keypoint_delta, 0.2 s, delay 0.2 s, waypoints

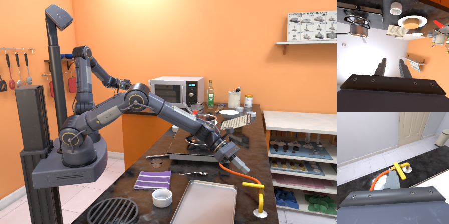R 294 454 880, 65 56 -51, -61 0 -79, 0. L -211 252 1738, 97 23 -7, 7 0 100, 36. Base. Camera 1430, 0 24 97, 100 1 0

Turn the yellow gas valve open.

R492537495502501504497501496 L500501499500498503501498503 B500500500
